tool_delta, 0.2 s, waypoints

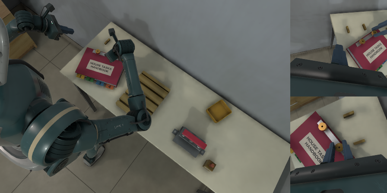R -110 885 534, -35 86 37, 72 0 70, 22. L -308 829 617, 62 71 33, 47 -1 -88, 0. Base. Camera 1755, 6 94 33, 100 -6 0

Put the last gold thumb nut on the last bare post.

R495500508499499501478 L500500501499501501501 B500500500
